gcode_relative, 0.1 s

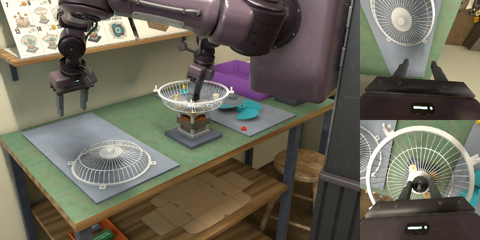R 430 -112 160, 26 4 -97, 14 -99 0, 43. L 609 258 197, 29 -7 -96, 23 97 0, 60. Base. Camera -218 866 589, 54 -74 -41, -81 -58 -1

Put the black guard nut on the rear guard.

T1 G91 G1 X-0.9 Y-0.4 Z0.0 A0.0 B0.0 C0.0 S32.9
